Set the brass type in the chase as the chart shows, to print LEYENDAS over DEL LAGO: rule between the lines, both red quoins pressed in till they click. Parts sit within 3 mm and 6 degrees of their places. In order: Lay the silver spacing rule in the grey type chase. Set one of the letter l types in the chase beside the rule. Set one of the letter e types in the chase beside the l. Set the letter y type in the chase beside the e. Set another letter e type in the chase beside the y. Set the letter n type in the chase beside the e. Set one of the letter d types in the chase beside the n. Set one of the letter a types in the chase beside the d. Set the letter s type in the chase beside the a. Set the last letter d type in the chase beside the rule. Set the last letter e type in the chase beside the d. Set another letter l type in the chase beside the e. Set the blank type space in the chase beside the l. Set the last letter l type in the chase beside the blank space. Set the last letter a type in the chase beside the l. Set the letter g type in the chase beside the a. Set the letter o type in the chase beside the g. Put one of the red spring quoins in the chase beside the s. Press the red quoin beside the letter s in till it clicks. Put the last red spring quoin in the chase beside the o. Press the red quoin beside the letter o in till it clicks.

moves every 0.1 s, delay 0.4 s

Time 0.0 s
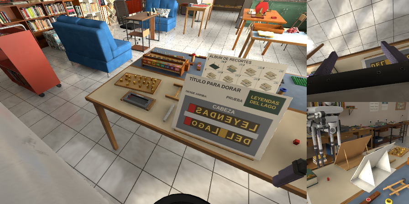C543 R581585262499600499416500554110e561547177 E532543

hold
E490500
E465500
E432500
E402500
E385500
E385500
E405500
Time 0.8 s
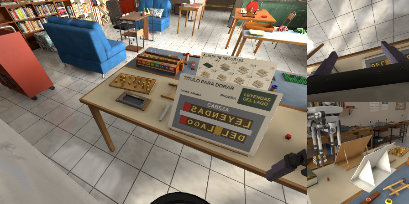C543 R578585268499600499412500547110e564547182 E528543

E438500
hold
hold
hold
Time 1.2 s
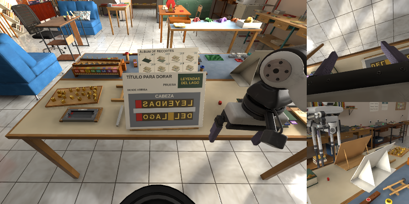C543 R552585299500600499400500503110e578547217 E501543

hold
hold
hold
hold
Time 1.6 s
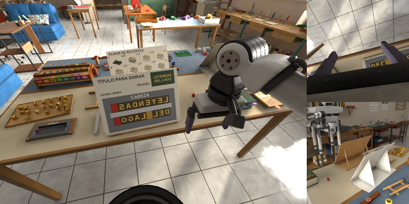C543 R540585307500600499401500487110e579547230 E492543

B500501500
B501503500
B502506500
B503509501
B504511501
B504514501
B505516500
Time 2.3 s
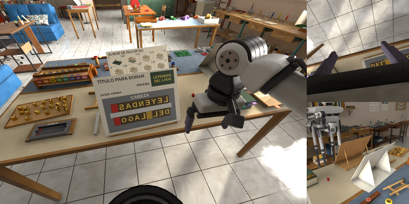C543 R540585307500600499401500487110e579547230 E492543

B506519501
B507521501
B507523501
B507525501
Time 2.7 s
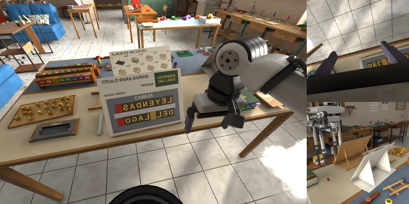C543 R540585307500600499401500487110e580547229 E492543

B508528501
B509530502
B510532502
B511534502
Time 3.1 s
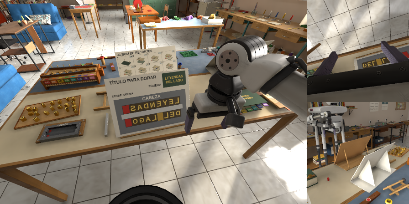C543 R540585307500600499401500487110e580547229 E492543

B511536501
B511537502
B512538502
B513540502
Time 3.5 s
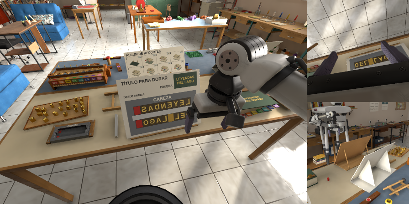C543 R540585307500600499401500487110e581547229 E492543

B513541502
B513543502
B513544502
B514544502
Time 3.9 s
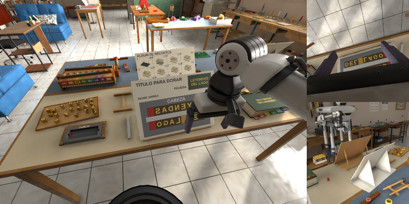C543 R540585307500600499401500487110e581547229 E492543

B514545502
B514546502
B514546502
B514547503
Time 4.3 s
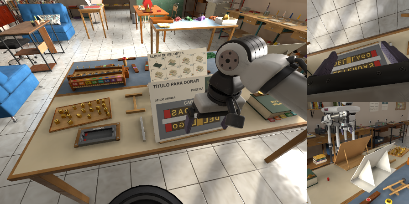C543 R540585307500600499401500487110e581547229 E492543

B515547503
B515547502
B514546502
B514546502
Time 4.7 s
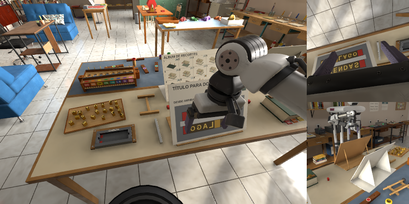C543 R540585307500600499401500487110e582547229 E492543

B514546502
B514546502
B514545503
B514544503
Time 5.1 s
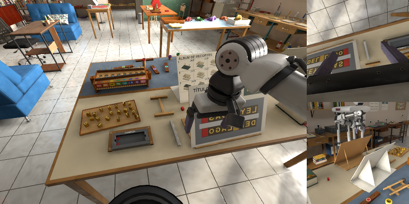C543 R540585307500600499401500487110e582547229 E492543

B513543502
B513542502
B513541502
B512539502
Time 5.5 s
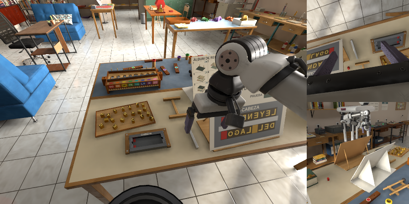C543 R540585307500600499401500487110e582547229 E492543

B511538501
B511536501
B511534502
B510532502
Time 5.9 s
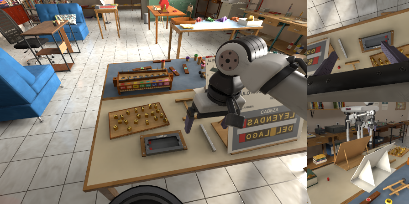C543 R540585307500600499401500487110e581547229 E492543

B509531502
B509529501
B509527501
B508524501
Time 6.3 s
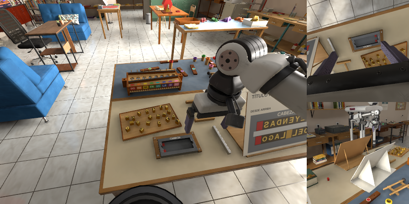C543 R540585307500600499401500487110e581547229 E492543

B507522501
B506520501
B505517501
B504515501
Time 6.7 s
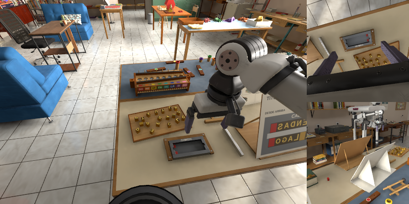C543 R540585307500600499401500487110e580547229 E492543

B504512501
B503510500
B502507500
B501504500
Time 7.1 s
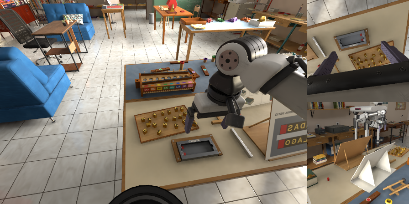C543 R540585307500600499401500487110e580547229 E492543

hold
hold
R509505501500500500476
R519511503
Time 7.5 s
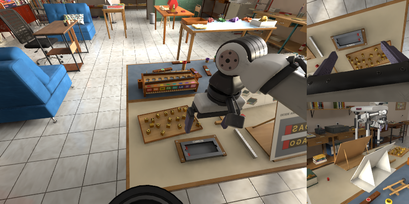C543 R540585307500600499401500487110e579547230 E492543

R531518506
R540523507e504518492
R545527508e501511488
R548528508e498502489
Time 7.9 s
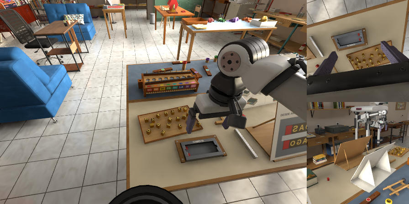C543 R541586307500600499401500487110e579548229 E492543

R550528508500499499500e500506493
R550528508e504516498
R550528509e505518502
R549528509501500499500e505519504
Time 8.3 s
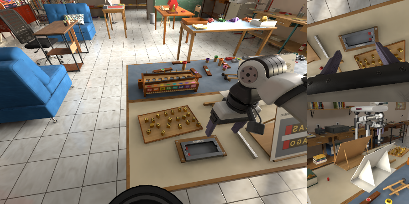C543 R559597310499600499401499487086e581555226 E492543

R549528509e505519507
R549528509e505517510
R545526509500499499500e504513511
R538522510e504512514
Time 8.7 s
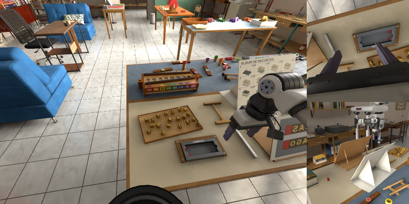C543 R580609313499600499401499486086e582560225 E492543

R529517511e503509513
R521513510
R511511507
R504510503
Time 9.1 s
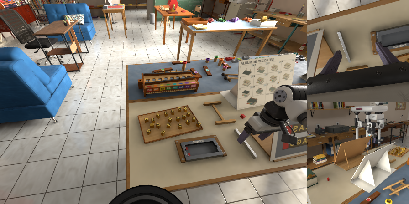C543 R600620317499600499401499485086e584568229 E492543

R501506501
R500502500
hold
R500500500
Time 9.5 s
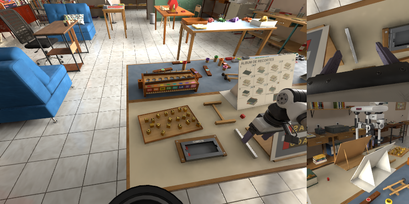C543 R607625320499600499401499485086e585571234 E492543

R500501501
R499507505
R498515509
R496526513500501500500
R496534513e503515510
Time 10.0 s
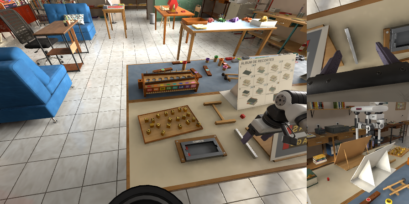C543 R607627320500600500401500485086e585572234 E492543

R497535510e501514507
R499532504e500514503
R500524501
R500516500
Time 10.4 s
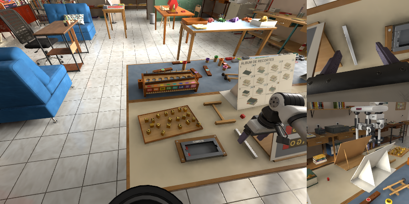C543 R607633324500600500401500486086e586576237 E492543

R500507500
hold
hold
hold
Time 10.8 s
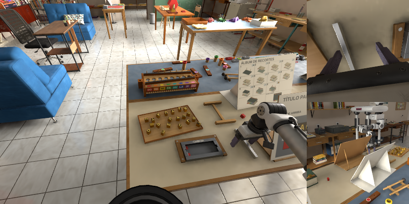C543 R606646326500600500401500486086e586581240 E492543

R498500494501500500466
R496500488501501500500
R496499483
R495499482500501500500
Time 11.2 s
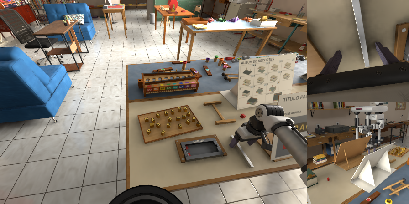C543 R606648326500600500401500486086e586582240 E492543

R496500485
R497500489
hold
R499500498
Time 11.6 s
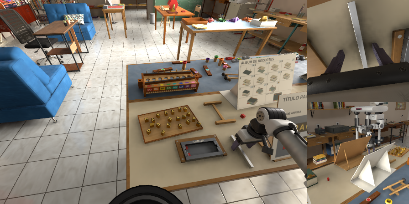C543 R605648322500600501401500487064e586582235 E492543

hold
hold
R500500500500500500460
R500500500500500500460
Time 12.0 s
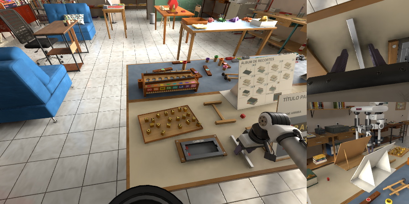C543 R603648317500600501401500488052e585583230 E492543

R500500500500500500460
hold
R501500500500500500460
R500500500500500500469
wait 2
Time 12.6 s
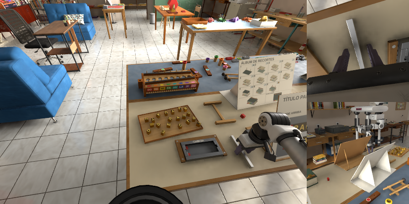C543 R603648317500600501401500488038e585583230 E492543

R500499500
R500492500e500493500
R499483500500498500500e501487500
R493477501500490500500
R485476501500480500500
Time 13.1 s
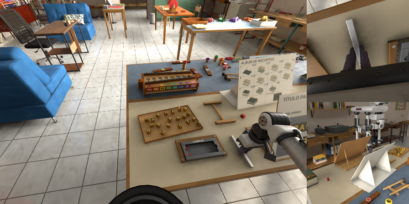C543 R603648317500600501401500488011e585583230 E492543

R478478502500472500500
R472484502499468500500
R469489503499467500500e500492500
R468493503500466500500e500494500
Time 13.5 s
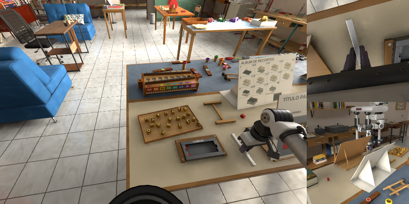C543 R602642317500600501402500481011e585578229 E492543

R467495502500466501500e500497501
R467496502500466501500
R467496503500466500500
R467496503500466500500
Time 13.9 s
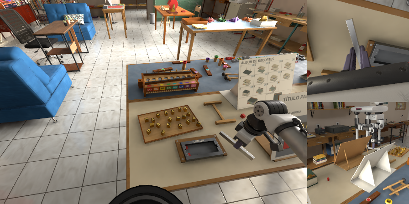C543 R591634318500600500420500441011e585575229 E492543

R468497502500467500500e501498509
R469498502500469500500e501496509
R472499502500474500500
R476500501500480500500
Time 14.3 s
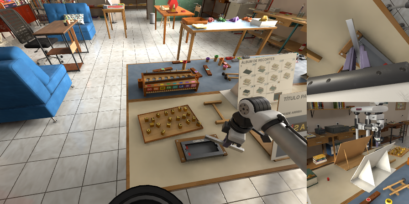C543 R577632319500600500459500409011e585574230 E492543

R482501501500488500500
R488503501500495500500
R494507501
R498510500
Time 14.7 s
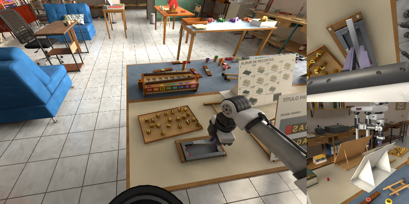C543 R564632320500600500503500400011e585575234 E492543

R500507500
hold
hold
R500500500
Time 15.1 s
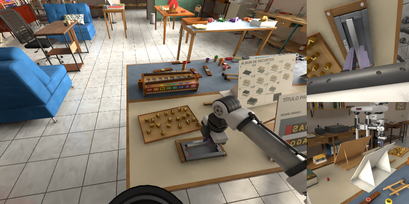C543 R558634321500600500515500401011e586576236 E492543

R500501500
R500507501
R501512501
R501514501
R500511500
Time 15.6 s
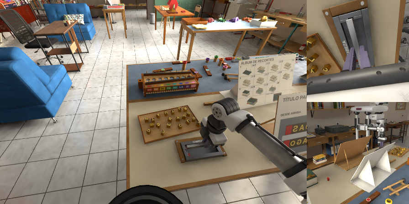C543 R558636321500600500514500401011e586577236 E492543

R499506500
hold
R500500500
hold
